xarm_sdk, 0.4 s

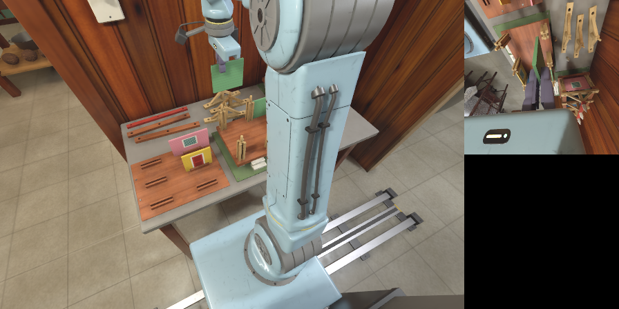R 493 -37 295, 0 1 -100, 100 -1 0, 4. Base. Camera 6 154 611, 53 -24 -81, -42 -91 0
arm.set_servo_cartesian([492.7, -37.2, 294.9, 179.9, -0.3, 89.7])
arm.set_gripper_position(46)
base.move(0.0, 0.0, 0.0)

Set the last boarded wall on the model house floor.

arm.set_servo_cartesian([503.5, -73.4, 241.6, 179.9, -0.1, 89.6])
arm.set_gripper_position(0)
base.move(0.0, 0.2, 0.0)
